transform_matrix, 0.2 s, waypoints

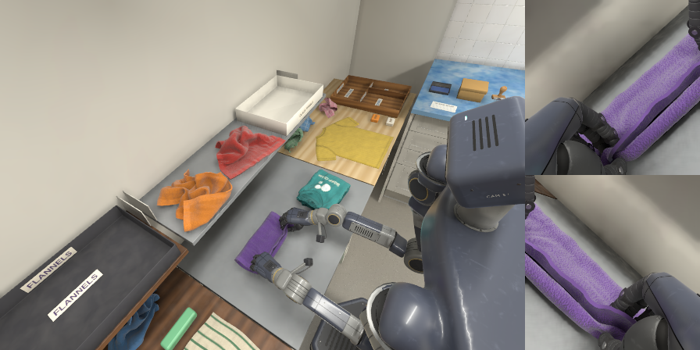R 491 -103 18, 39 10 -92, 88 24 40, 7, tips 17 39 122, 21 61 124, 4 61 124, -13 59 121, -27 60 109. L 489 87 18, 39 -10 -92, -89 24 -40, 7, tips 17 -39 122, 21 -61 124, 4 -62 125, -13 -58 122, -28 -60 109. Base. Camera 181 430 978, 43 -56 -71, -84 -54 -8
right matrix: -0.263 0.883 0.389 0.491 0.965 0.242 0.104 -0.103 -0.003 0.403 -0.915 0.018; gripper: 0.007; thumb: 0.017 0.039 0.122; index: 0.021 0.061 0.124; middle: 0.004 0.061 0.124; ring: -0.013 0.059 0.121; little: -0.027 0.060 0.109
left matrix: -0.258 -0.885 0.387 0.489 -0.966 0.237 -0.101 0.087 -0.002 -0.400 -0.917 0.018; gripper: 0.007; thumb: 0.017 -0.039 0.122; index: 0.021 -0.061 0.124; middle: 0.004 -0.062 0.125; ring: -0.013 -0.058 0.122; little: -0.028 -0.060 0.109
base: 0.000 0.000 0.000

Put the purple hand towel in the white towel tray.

right matrix: -0.262 0.884 0.388 0.491 0.965 0.241 0.103 -0.104 -0.003 0.401 -0.916 0.017; gripper: 0.001; thumb: 0.017 0.050 0.118; index: 0.020 0.052 0.123; middle: 0.004 0.057 0.123; ring: -0.013 0.057 0.122; little: -0.027 0.059 0.109
left matrix: -0.257 -0.887 0.385 0.490 -0.966 0.236 -0.100 0.088 -0.002 -0.398 -0.918 0.017; gripper: 0.000; thumb: 0.017 -0.051 0.118; index: 0.020 -0.051 0.122; middle: 0.004 -0.057 0.124; ring: -0.013 -0.057 0.122; little: -0.028 -0.059 0.109
